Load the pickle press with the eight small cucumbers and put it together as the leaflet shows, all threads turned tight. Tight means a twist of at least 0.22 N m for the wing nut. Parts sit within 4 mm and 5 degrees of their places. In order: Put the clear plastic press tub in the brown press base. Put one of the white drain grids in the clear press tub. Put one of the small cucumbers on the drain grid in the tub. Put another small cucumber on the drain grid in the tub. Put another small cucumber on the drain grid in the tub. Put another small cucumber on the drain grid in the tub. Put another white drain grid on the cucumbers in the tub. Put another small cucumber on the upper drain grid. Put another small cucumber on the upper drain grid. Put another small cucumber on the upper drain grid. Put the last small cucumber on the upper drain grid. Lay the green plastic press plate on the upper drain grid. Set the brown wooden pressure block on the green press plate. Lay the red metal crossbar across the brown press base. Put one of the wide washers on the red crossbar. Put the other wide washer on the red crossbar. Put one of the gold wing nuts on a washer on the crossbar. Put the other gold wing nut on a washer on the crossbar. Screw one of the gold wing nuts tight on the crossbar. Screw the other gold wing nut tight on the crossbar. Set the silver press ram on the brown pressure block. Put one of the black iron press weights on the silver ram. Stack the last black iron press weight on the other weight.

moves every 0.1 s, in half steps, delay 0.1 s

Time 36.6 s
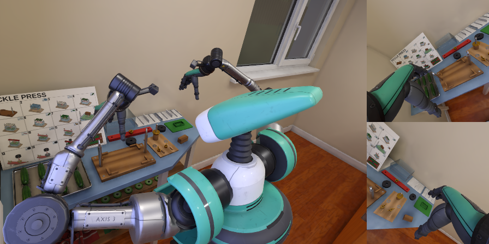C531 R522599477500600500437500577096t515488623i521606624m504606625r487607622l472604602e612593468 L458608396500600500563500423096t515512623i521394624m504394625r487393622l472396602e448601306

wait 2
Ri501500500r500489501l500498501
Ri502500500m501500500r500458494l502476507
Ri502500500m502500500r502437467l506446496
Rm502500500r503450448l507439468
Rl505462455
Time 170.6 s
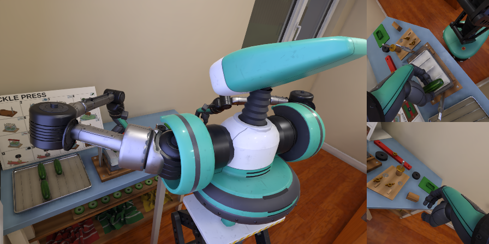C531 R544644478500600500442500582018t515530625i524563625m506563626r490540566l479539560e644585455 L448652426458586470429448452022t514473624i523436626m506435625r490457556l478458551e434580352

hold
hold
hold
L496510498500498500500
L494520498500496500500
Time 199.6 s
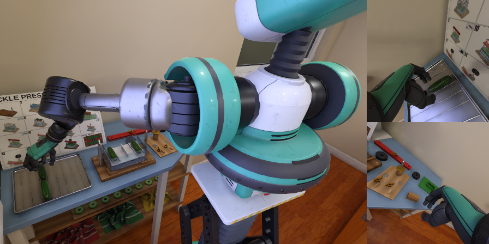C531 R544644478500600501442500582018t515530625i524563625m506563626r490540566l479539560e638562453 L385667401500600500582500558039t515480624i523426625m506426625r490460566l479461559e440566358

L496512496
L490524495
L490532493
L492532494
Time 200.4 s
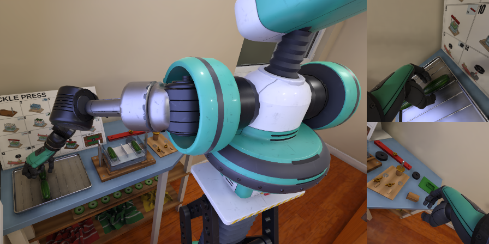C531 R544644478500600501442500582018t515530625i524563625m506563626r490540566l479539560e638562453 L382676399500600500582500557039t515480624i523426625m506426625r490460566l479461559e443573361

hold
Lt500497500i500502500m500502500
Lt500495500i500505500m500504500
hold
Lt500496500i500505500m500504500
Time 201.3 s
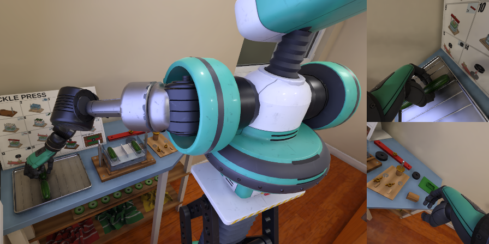C531 R544644478500600501442500582018t515530625i524563625m506563626r490540566l479539560e638562453 L383677399500600500582500557025t515474624i524434626m506434625r490460566l479461559e444573362

Lm500504501
Lt500496499i500503499m500500499
Lt501489498i500506499m500501499r500499498l500499498
Lt501492499i500505499m500500499r500500497l501500497
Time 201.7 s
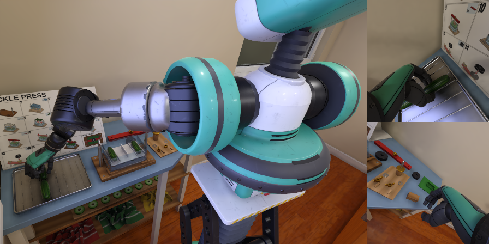C531 R544644478500600501442500582018t515530625i524563625m506563626r490540566l479539560e638562453 L383676399499600500582500557025t515475624i524434625m506436626r490460566l479461559e444573362

Lm500502499r500500497l501500497
Lt501493499i499505499m500503499r500500497l501500498
Lr500500497l500500498
Lr500500497l500500498
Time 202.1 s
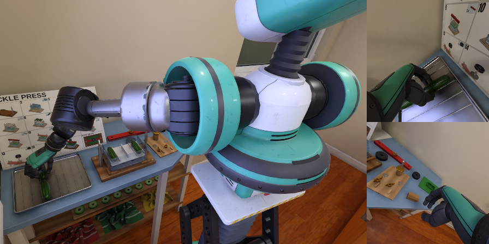C531 R544644478500600501442500582018t515530625i524563625m506563626r490540566l479539560e638562453 L383676399500600500582500557023t515473625i524435626m507435625r490460562l479461556e444573362

Lr500500497l500500498
L500496500t501492498l500499498
L500478500r500499498
L500456500i499506499l500499498
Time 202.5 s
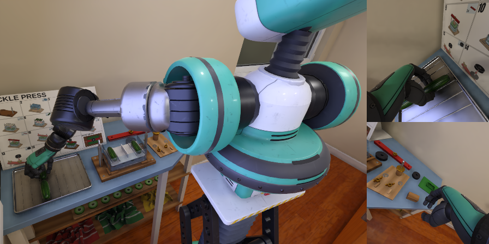C531 R544644478500600501442500582018t515530625i524563625m506563626r490540566l479539560e638562453 L383676399500600500582500557023t515473625i524435626m507435625r490460559l479460554e443573362

L500434500r499499498e478448471
L500418500t501492498i499506498m500503499l500499499e478442465
L502412500t501491498r500499499l500499499e482444459
L504412502t501490498m499504499r500498499
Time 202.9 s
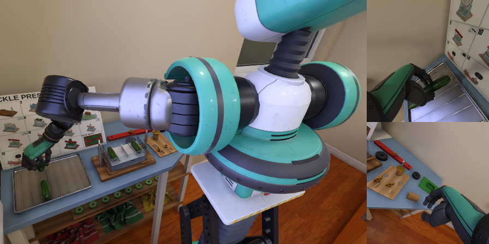C531 R544644478500600500442500582018t515530625i524563625m506563626r490540566l479539560e638562453 L382663400499600501582500557022t515473624i524436626m507435625r490459557l478459552e439563355

L512414505
L523418511
L541426518498498496500
L558434527494498496500
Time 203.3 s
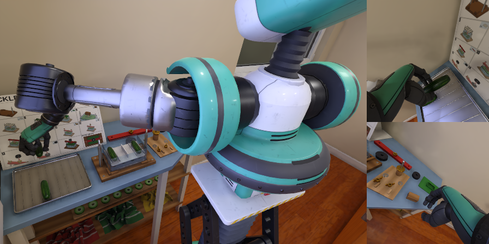C531 R544644478500600501442500582018t515530625i524563625m506563626r490540566l479539560e638562453 L386643401499600500582500557022t515472625i524436625m506436625r490457556l478458551e437553345

L576450536492500494500
L588466541492500494500e502486528
L595480543492498494500e504486540
L595488545492498494500e507494548
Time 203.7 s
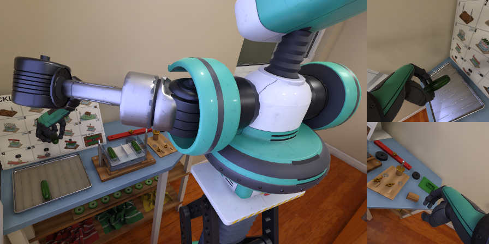C531 R544644478500600501442500582018t515530625i524563625m506563626r490540566l479539560e638562453 L403633408502600495582501558022t515472625i524436625m506436625r490457556l478458551e437550350

L597492545492498492500e509498550
L597492545494498492500e511500551
L597490545494498494500e515496557
L597490543494500494500
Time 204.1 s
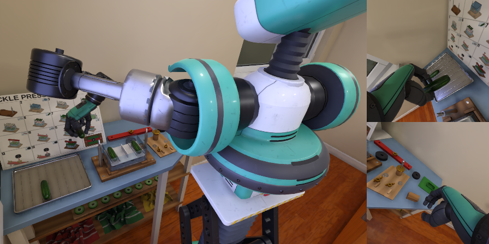C531 R544644478500600501442500582018t515530625i524563625m506563626r490540566l479539560e638562453 L421631416506599491581501559022t515472625i524436625m506436625r490457556l478458551e438549358

L597490545494500494500
L597496543492498492500
L595502543492498492500
L590514541492498492500e538510570
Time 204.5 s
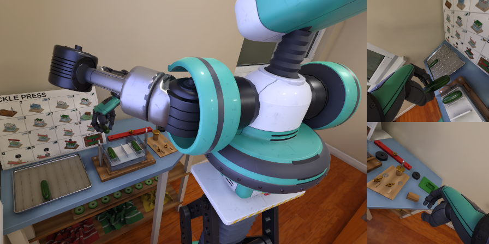C531 R544644478500600501442500582018t515530625i524563625m506563626r490540566l479539560e638562453 L442629425510598485580501560022t515472625i524436625m506436625r490457556l478458551e443550370

L578536536494500494500e540522566
L564556529496500496500e537532550
L541574518
L523576511
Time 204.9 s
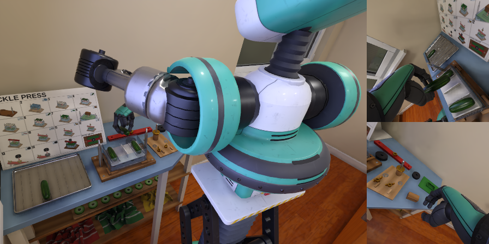C531 R544644478500600500442500582018t515530625i524563625m506563626r490540566l479539560e638562453 L459637433514597480580501560022t515472625i524436625m506436625r490457556l478458551e451555384

L508568504
L502550500
L500526498
hold
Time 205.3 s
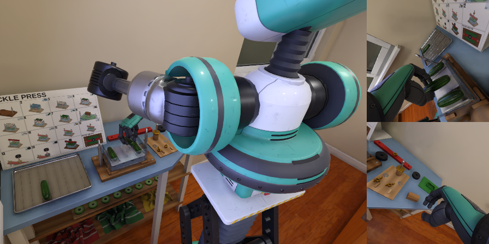C531 R544644478500600501442500582018t515530625i524563625m506563626r490540566l479539560e638562453 L463651434514597480580501560022t515472625i524436625m506436625r490457556l478458551e456563388

hold
L500498500
hold
hold
L500510500502500502500
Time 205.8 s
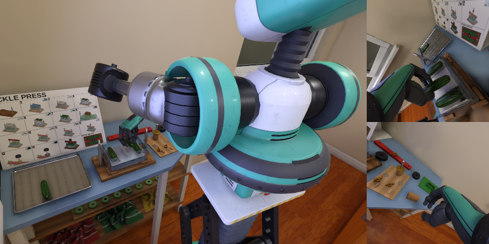C531 R544644478500600501442500582018t515530625i524563625m506563626r490540566l479539560e638562453 L463652434514597480580501560022t515472625i524436625m506436625r490457556l478458551e456564388

L500518500504500502500
L500522500
L500520500
L500514500
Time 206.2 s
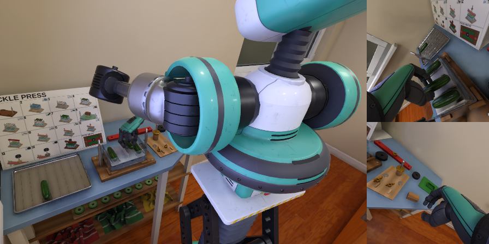C531 R544644478500600501442500582018t515530625i524563625m506563626r490540566l479539560e638562453 L462656434514597482580500560022t515472625i524436625m506436625r490457556l478458551e457565388

L500504500t501493498i499505499m500502499
Lt500498500i500502500m500501500
Lt500501500i500499500m500499500
Lt500501500i500499500m500499500
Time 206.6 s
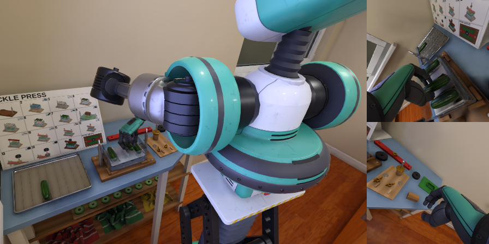C531 R544644478500600501442500582018t515530625i524563625m506563626r490540566l479539560e638562453 L462657434514597482580500560023t514473625i524435626m506435625r490457556l478458551e457566388

Lt500501500i500498500m500498500
Lt500502500i500497500m500497500
hold
Li500498500r500501502l500501504
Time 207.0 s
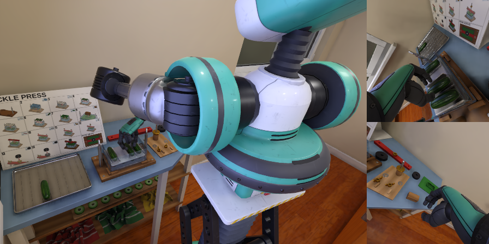C531 R544644478500600501442500582018t515530625i524563625m506563626r490540566l479539560e638562453 L462657434514597482580500560028t514475625i524432626m506432625r490457556l478458551e457566388

Lm500499500r500502506l500501503
Lr500501504l501502506
Lt501500500l500501503
Lr500500502l500500503
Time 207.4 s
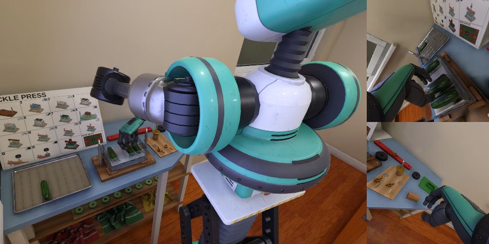C531 R544644478500600501442500582018t515530625i524563625m506563626r490540566l479539560e638562453 L462657434514597482580500560030t514476625i524431626m506431625r490459561l478460556e457566388

Ll500500502
Lr500500502
Lr500500502
L500496500r500500502l501500501
L500480498r500500502
L498462492t500501500i500498500m500498500e483472491
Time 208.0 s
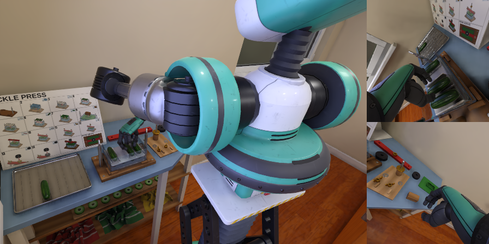C531 R544644478500600501442500582018t515530625i524563625m506563626r490540566l479539560e638562453 L462656434514597482580500560030t515476625i524431626m506431625r490459564l479461559e457565388

L492454468502500502500t500504500i500496500m500496500r500501501
L485460439504500504500r500501501
L477478415506500506500
L471498405506500506500
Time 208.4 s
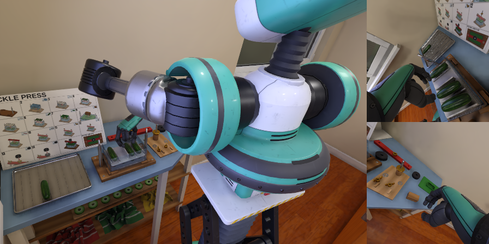C531 R544644478500600500442500582018t515530625i524563625m506563626r490540566l479539560e638562453 L461648428512598484580500560036t515479625i524428626m506428625r490460566l479461559e450560382

L467508404506500506500
L459510408506502506500e463484414
L447508417506502506500
L436508425506500504500
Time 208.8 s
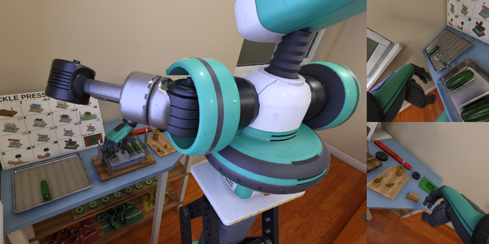C531 R544644477500600501442500582018t515530625i524563625m506563626r490540566l479539560e638562453 L453649408508599490580500559038t515480625i524427626m506427625r490460566l479461559e440556363

L424508436504500504500e485506411
L415506445504500504500
L407506455504500506500
L406506461504500506500
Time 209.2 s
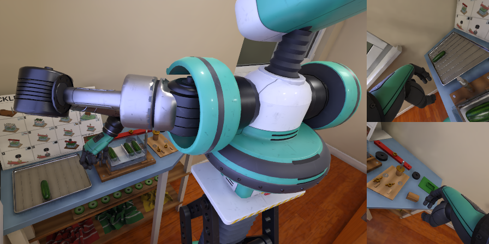C531 R544644478500600501442500582018t515530625i524563625m506563626r490540566l479539560e638561453 L437651394505600494581499559038t515480625i524427626m506427625r490460566l479461559e437556344

L406504463504500504500
L408504463504500504500
L408510463506502506500
L412520463506502506500
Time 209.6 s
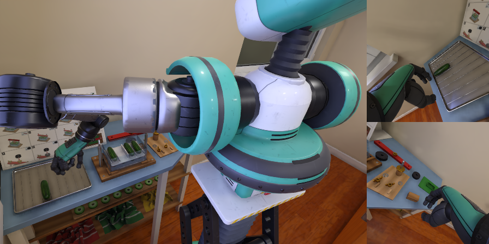C531 R544644478500600500442500582018t515530625i524563625m506563626r490540566l479539560e638562453 L417652386503600497581500559038t515480625i524427626m506427625r490460566l479461559e437556332

L430542470504500504500
L453558483
L476558493500500502500
L492546498
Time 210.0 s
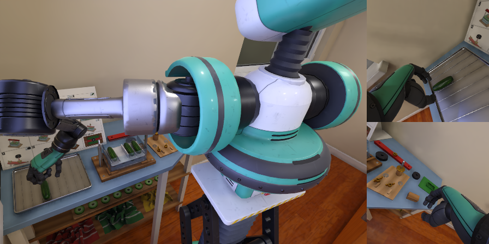C531 R544644477500600501442500582018t515530625i524563625m506563626r490540566l479539560e638562453 L401662380500600500581500559038t515480625i524427626m506427625r490460566l479461559e437559333

L500524500
hold
hold
L500500500
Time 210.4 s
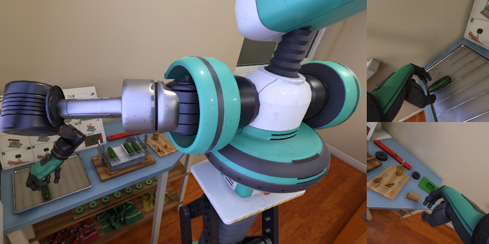C531 R544644478500600500442500582018t515530625i524563625m506563626r490540566l479539560e638562453 L400667380500600500581500559038t515480625i524427626m506427625r490460566l479461559e437560335

hold
hold
hold
hold
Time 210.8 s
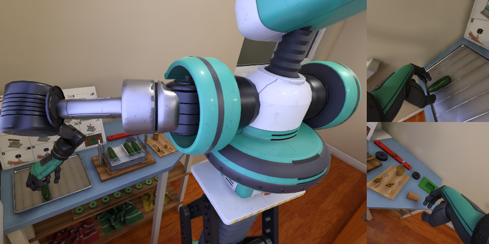C531 R544644478500600501442500582018t515530625i524563625m506563626r490540566l479539560e638562453 L400667380500600500581500559038t515480625i524427626m506427625r490460566l479461559e437560335

L496510496
L490522493500502500500
L489530491
L492532492
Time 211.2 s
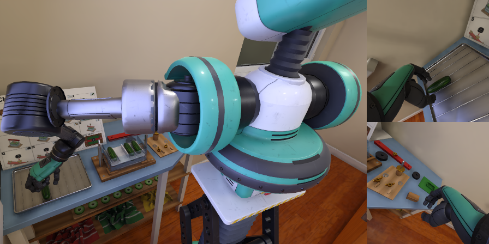C531 R544644478500600501442500582018t515530625i524563625m506563626r490540566l479539560e638562453 L399669379500600500581500558038t515480625i524427626m506427625r490460566l479461559e437561336

L496530496
L498524500
L500514500
hold
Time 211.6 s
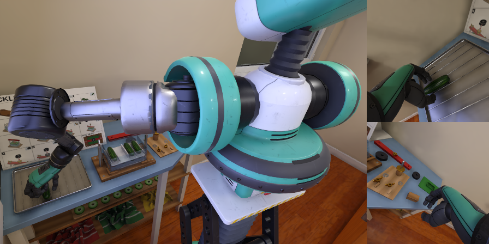C531 R544644478500600501442500582018t515530625i524563625m506563626r490540566l479539560e638562453 L398676378500600500582500558038t515480625i524427626m506427625r490460566l479461559e438564339

hold
Lt500495500i500504500m500503500
Lt500493500i500506500m500505500
Lt500493500i500506500
Lt500494500i500507500m500505500
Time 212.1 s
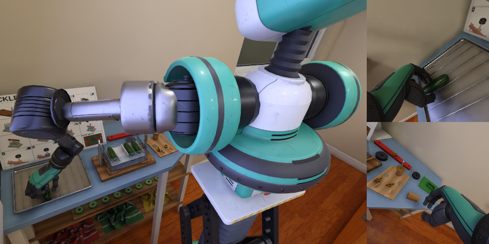C531 R544644478500600501442500582018t515530625i524563625m506563626r490540566l479539560e638562453 L398676378500600500582500558031t515476625i524431626m506430625r490460566l479461559e438564339

Lt500495500i500507500m500505500
Lt500500499i500501499m500505500
Lt500496499i499504499m500501500
Lt501491498i499505499m500501499r500500499l500500499
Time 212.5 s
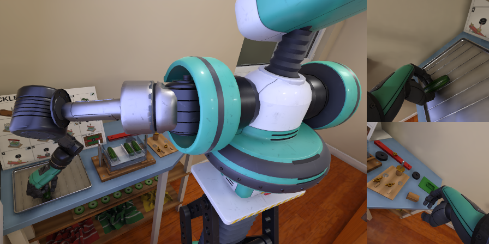C531 R544644478500600501442500582018t515530625i524563625m506563626r490540566l479539560e638562453 L398676378500600500582500558024t515474625i524435626m506435626r490460566l479461559e438564339

Lt501486497i499507498m500503498r500500497l500500497
Li499507498m500504498
Li499508498m500505498r500500497
Lr500500497l501499498
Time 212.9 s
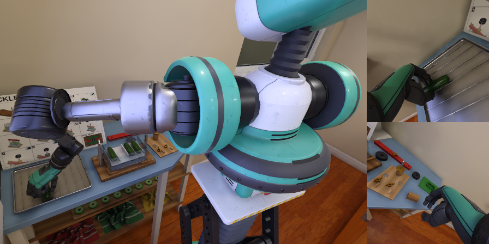C531 R544644478500600501442500582018t515530625i524563625m506563626r490540566l479539560e638562453 L398676378500600500582500558022t515472625i524435626m506435625r490460563l479460557e438564339

Ll501499498
Lr500500497l501499498
Ll500500498
L500496500r500499497l500500498
L502476496
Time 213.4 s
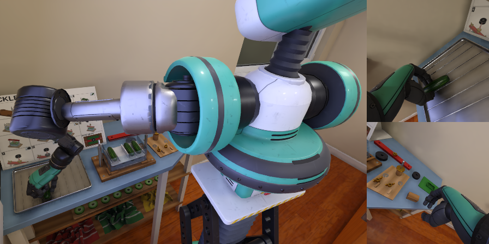C531 R544644478500600501442500582018t515530625i524563625m506563626r490540566l479539560e638562453 L398676378500600500582500558022t515472625i524435626m506435625r490460559l479459554e438564339

L505454490l500499498
L513428475r499499498
L520412459
L521404451
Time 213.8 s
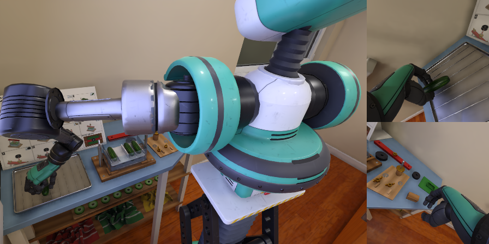C531 R544644478500600500442500582018t515530625i524563625m506563626r490540566l479539560e638562453 L399667376500600500582500558022t515472625i524436626m506435625r490459557l479459552e437560331

L521408453m500504499r500498499
L518426463
L513448473
L507474488
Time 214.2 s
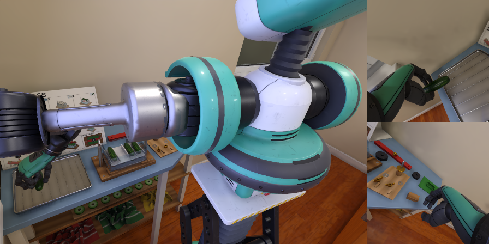C531 R544644477500600501442500582018t515530625i524563625m506563626r490540566l479539560e638562453 L403648366499600501582500558022t514472625i524436626m506435625r490457556l478458551e442553311

L502492498
hold
hold
hold
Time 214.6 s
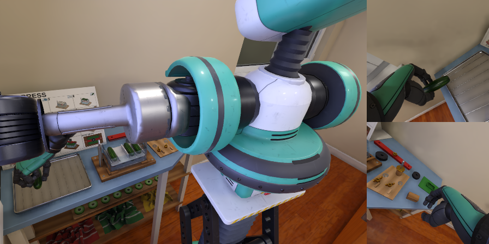C531 R544644478500600500442500582018t515530625i524563625m506563626r490540566l479539560e638562453 L404645365500600500582500558022t514472625i524436626m506435625r490457556l478458551e443553308

B500499500
B502494502
B505485507
B509475512
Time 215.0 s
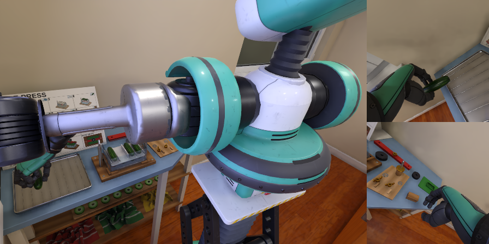C531 R545643478500600501442500581018t515530625i524563625m506563626r490540566l479539560e638562454 L405646364500600500581500558022t514472625i524436626m506435625r490457556l478458551e444553309

B512465516
Lt503489497 B515456519
B517449523
B520444526
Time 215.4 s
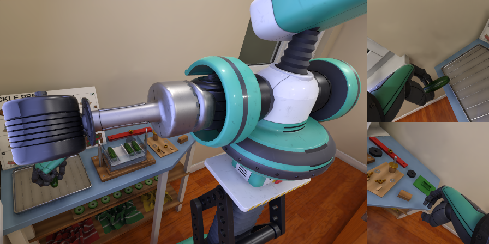C531 R551644489500600501438500578018t515530625i524563625m506563626r490540566l479539560e645562468 L417645369500600500578500562022t515472625i524435626m506435625r490457556l478458551e457553314

B521440528
B522438529
B522437529
B522438528
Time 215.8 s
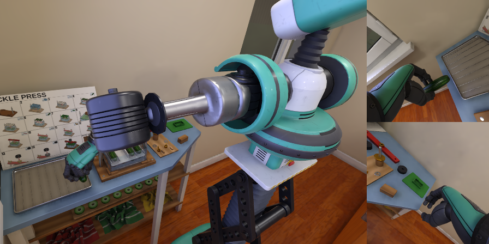C531 R560644508500600501431500573018t515530625i524563625m506563626r490540566l479539560e654562494 L437645376500600500573500569022t516472625i524435626m506435625r490457556l478458551e481553325

B521441527
B519446525
B517452522
B514460518
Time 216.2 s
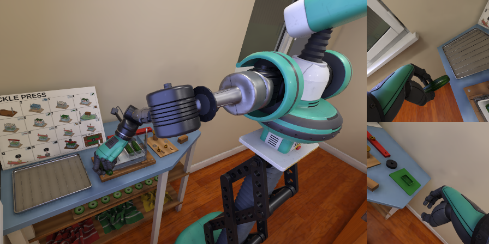C531 R567644527500600500426500567018t515530625i524563625m506563626r490540566l479539560e662562520 L455645386499600500567500574022t516472625i524435626m506435625r490457556l478458551e503553338

B510469514
B507479510
B504489505
hold
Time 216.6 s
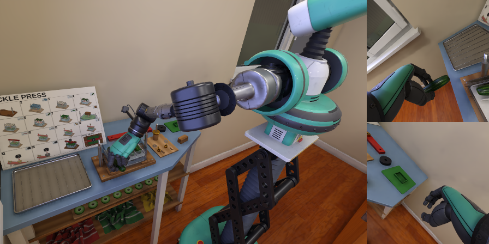C531 R570644536500600500423500564018t515530625i524563625m506563626r490540566l479539560e666562535 L463645391499600500564501577022t516472625i524435626m506435625r490457556l478458551e514553345

hold
hold
hold
hold
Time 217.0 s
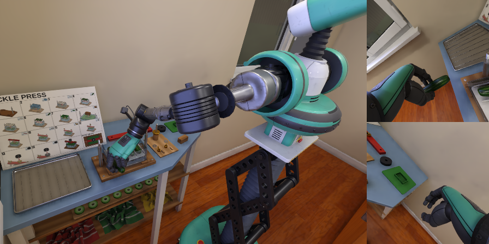C531 R569644535500600501423500564018t515530625i524563625m506563626r490540566l479539560e666562536 L462646390500600500564500577022t516472625i524435626m506435625r490457556l478458551e515553346

hold
hold
L500500498
hold
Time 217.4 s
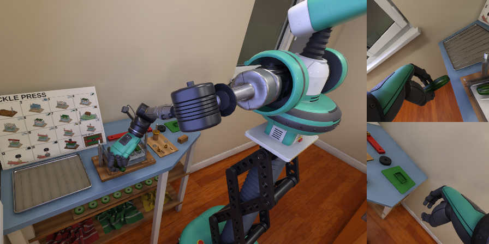C531 R570644536500600500423500564018t515530625i524563625m506563626r490540566l479539560e666562536 L463645391500600500564500577022t516472625i524435626m506435625r490457556l478458551e515553346

Lt501489498
L497500514498502498500
L492500536496506496500
L483502563492510492500
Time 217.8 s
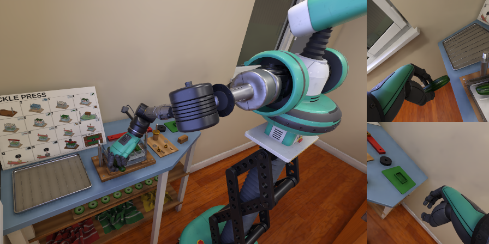C531 R570644535500600501423500564018t515530625i524563625m506563626r490540566l479539560e666562536 L462645392501600499565500576022t515472625i524436626m506435625r490457556l478458551e514553347

L479504587489514489500
L474506602487518487500
L474506606485518487500
L476506602485518489500
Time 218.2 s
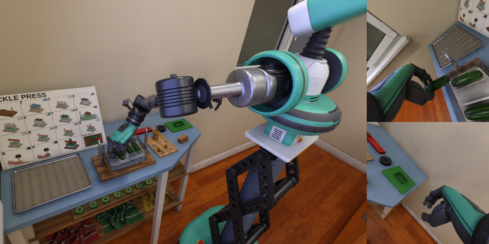C531 R569644535500600501423500564018t515530625i524563625m506563626r490540566l479539560e666562536 L458647411509599490573501568022t515472625i524436626m506435625r490457556l478458551e505556362

L477508595487518489500e472512608
L484518569490512493500
L490528537496506498500
L499528512
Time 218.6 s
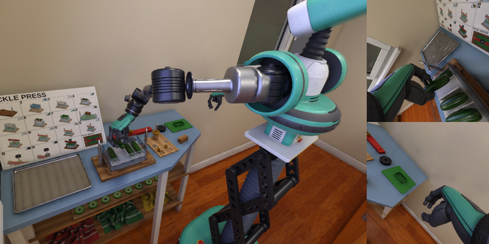C531 R569644536500600500423500564018t515530625i524563625m506563626r490540566l479539560e666562536 L454650428514597480580501560022t515472625i524436626m506435625r490457556l478458551e499559384

hold
hold
L500498498
hold
